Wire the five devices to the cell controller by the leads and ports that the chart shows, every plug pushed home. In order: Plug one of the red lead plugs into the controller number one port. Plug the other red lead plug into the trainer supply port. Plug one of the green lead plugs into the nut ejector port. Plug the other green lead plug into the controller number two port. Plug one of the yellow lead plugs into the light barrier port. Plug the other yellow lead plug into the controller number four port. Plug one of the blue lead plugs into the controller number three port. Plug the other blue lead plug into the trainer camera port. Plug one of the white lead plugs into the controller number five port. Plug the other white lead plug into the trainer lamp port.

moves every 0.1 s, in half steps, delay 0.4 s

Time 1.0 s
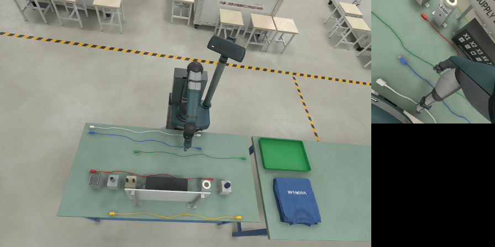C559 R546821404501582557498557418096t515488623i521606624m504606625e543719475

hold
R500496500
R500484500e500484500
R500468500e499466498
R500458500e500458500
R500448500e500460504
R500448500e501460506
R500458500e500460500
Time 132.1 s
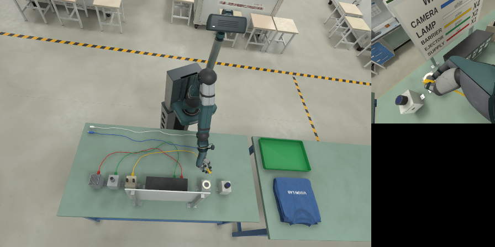C559 R574805344567556451427538443000t519537624i516558625m506545563e554693437

R367502516500534500500
R369502524502534498500t501532484
R370502532502534498500
R372504538502534498500
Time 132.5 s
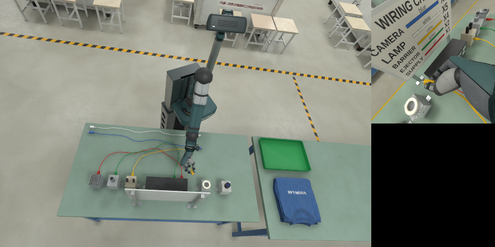C559 R543805343552556435415540466000t519537624i516558625m506545563e547693437

R376514544502534498500
R382526551500534498500
R404552546500530496500
R438586535502520496500
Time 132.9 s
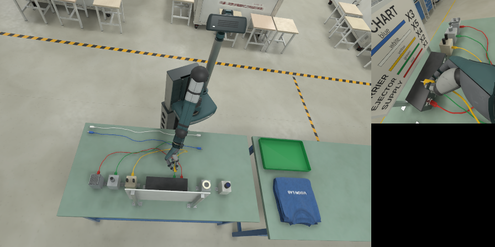C559 R520805348538556426410542486000t518537624i516558625m506545563e544693439

R473604523502510496500
R497602516
R512588507500502496500t499529486i506469483m500500499
R520574493500500492500t498522491i505476489m500501499
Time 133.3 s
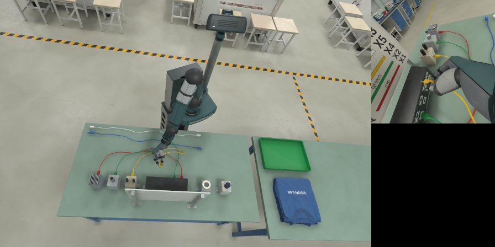C559 R499813356522555420411545507000t518537624i516558625m506545563e537695436

R519554481500500492500t497516494i503482492
R507532472500500494500t498513495i503484493
R501514474500500496500t499514495
R499506484t501515495i503484494
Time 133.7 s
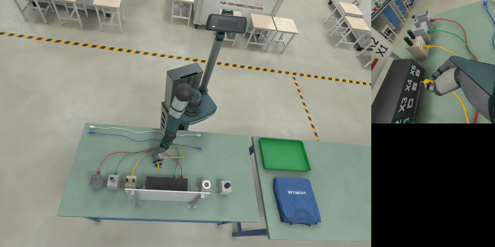C559 R499834358522555420413548510000t518537624i516558625m506545563e525706418

R498502492
R500500496
R500500498
hold
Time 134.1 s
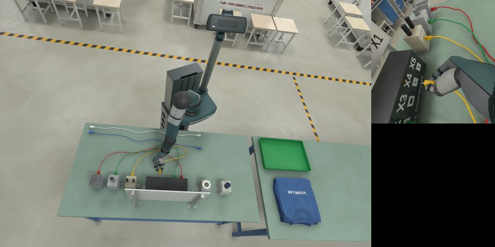C559 R501840352524554420415552510001t515535624i516557625m506546562e523712409

hold
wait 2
R498502496512500495500t503516494i502485494
R496502490523498489500
R497498488516498493500t503518493i503483493
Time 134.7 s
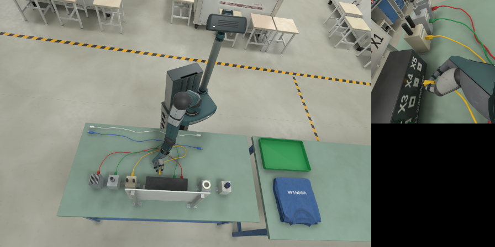C559 R501840352524554420415552510002t515535624i516558625m506546562e523713409

R499498488506500496500t503521492i504480492
R499500486t502516495i503485495
R499500486t502515495i500485494
R501500488500500500500i496484493
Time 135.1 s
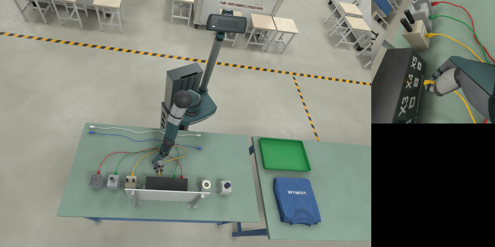C559 R500841350528561425418555514001t516535624i516558625m506546562e524711410

R500500492t504515495
R502500494500500500500
Ri503485494
Rt504518493i503483493
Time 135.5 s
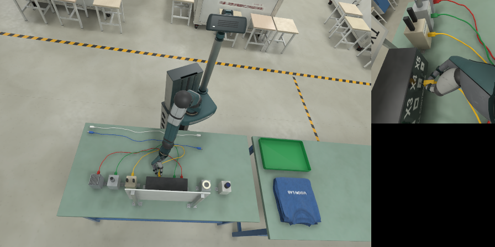C559 R500841347528561426418556515001t515536624i519558626m506546562e524711410

Rt505521492i504480492
Rt504524490i504477489
Rt505527488i504473486
Rt504530486i501469483
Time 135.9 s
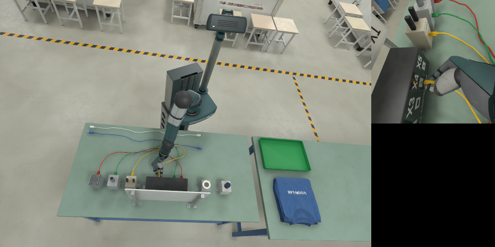C559 R500841347529561426418556515001t516535624i516558625m506546562e524711410

Rt506533483i505467481
Rt506530486i506471485
Rt505528487i505473486
R500500496t505525489i505476489
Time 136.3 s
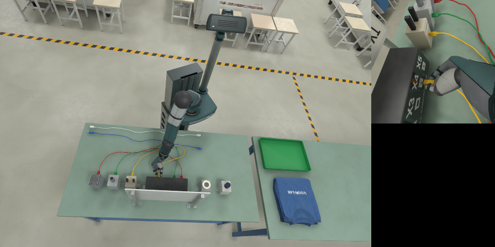C559 R500841347529561426418556515000t516536624i517557625m506546562e524711410

R502500490500500498500t505529487i505473486
R503500486t506532485i507470484
R503498482500500498500t506533483i507468482
R503498478
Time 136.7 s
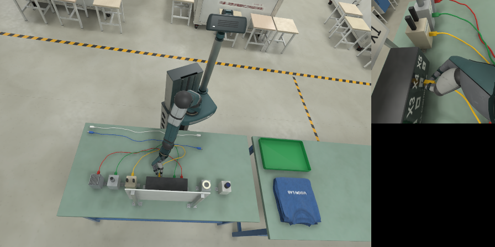C559 R501840346529561426418556514000t516536624i516557625m506546562e524711410

R503498476498500498500t505532484
R503498474t503531484
R501500474
R499502476
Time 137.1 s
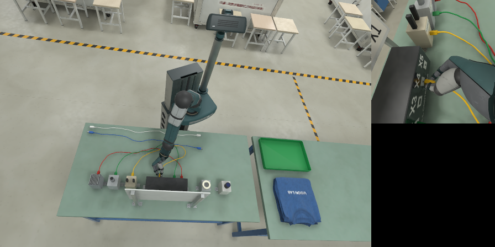C559 R501840346529561426419557515000t517538624i516558625m506546562e525711409

hold
hold
hold
R502500492
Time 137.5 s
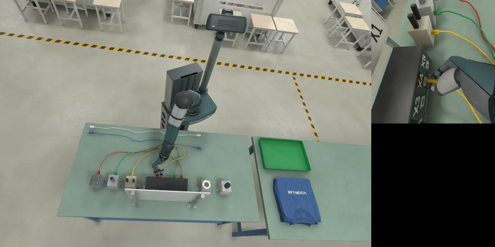C559 R501840344530561426420558516000t512541622i515561626m506546562e525712409

R502500492t504518493i504477491
R502500494t501503499i501496499
R502500498500500500500t500498500i500502500
Rt500496500i500503500
R500500500t501490500i500506499m500500502
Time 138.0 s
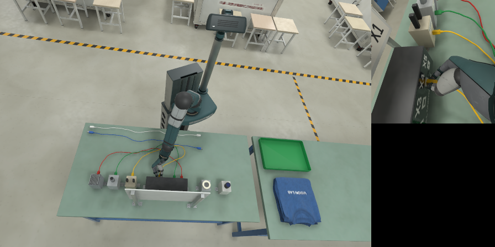C559 R501840343530560426420558515000t513540622i515562626m506546562e525712408

R500500502t502486501i500508499m500497504
R498492510500502500500t502489502i500506500m500499504
R493474522500504500500i500501500m500498508
R488462533500506500500m500499507
R488460535500506500500m500500506
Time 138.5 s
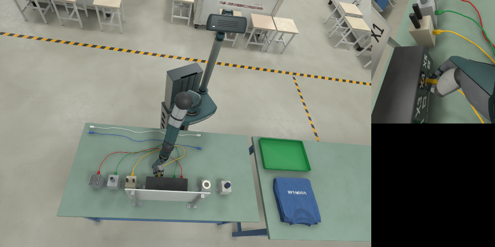C559 R501840343529560426420558515008t513534622i515567625m506545563e525712409

R491468528500506500500m500500502
R493482516m500501502
R496492506
hold
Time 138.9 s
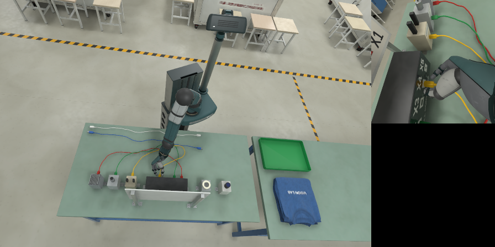C559 R500835347527560425420558517017t514525624i515570625m506543571e526708414

R500498500
hold
hold
hold
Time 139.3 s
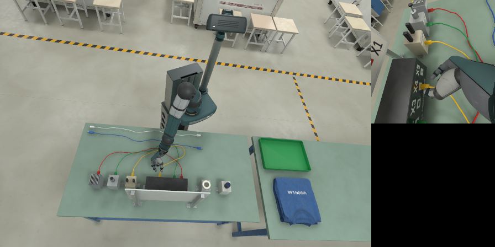C559 R498831351525560424421558520017t514525624i515570625m506544574e527704419

hold
R498500498
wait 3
R494470500491494512500
R488438497481490523500
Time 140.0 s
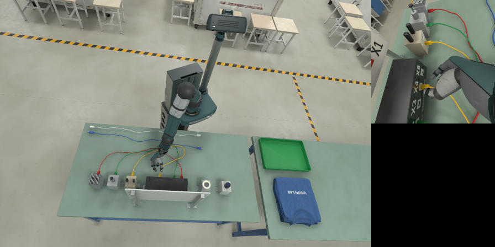C559 R498831351525560424421558520017t514525624i515570625m506544574e527704419

R484418499477488531500
R482412497474488535500
R484422497478490533500
R488440497483492525500
R494466498489496516500
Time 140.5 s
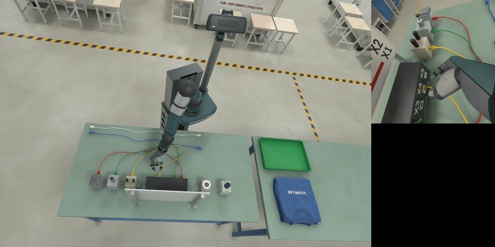C559 R496824350523557421415552512017t514525624i515570625m506544574e529701423

hold
R500500498500500500500
hold
hold
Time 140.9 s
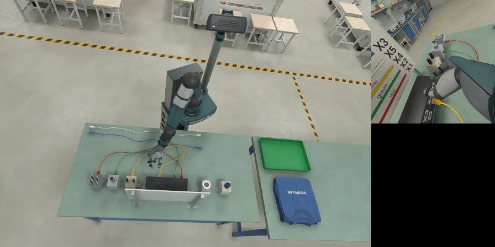C559 R493807350518549415405532498017t514525624i515570625m506544574e533697432

hold
B497500504
B491500511
B483500519
B477499526
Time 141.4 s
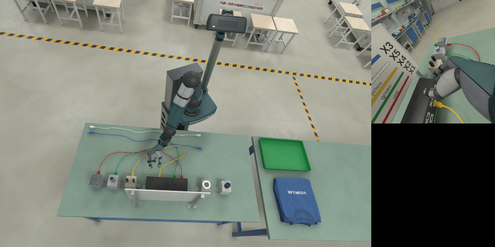C559 R492805350517548414405530497017t514525624i515570625m506544574e533696432

R500498502 B471499534
B465499539
B458498545
R500500502 B453498553
